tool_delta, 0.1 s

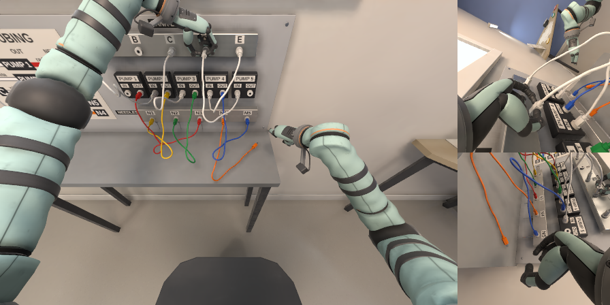R 183 385 386, 21 83 52, -77 -19 61, 11, tips 15 23 90, 14 56 92, 5 37 62. L -68 159 500, 14 94 30, -98 17 -10, 4, tips 14 -27 90, 18 -49 93, 6 -38 53. Base. Head 0 43. Camera 1368, 0 77 64, 100 0 0

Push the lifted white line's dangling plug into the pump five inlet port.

R500500500500500500501t500500500i500500500m500500500 L499499500500500500496t501487494i499512493m500500499 B500500500
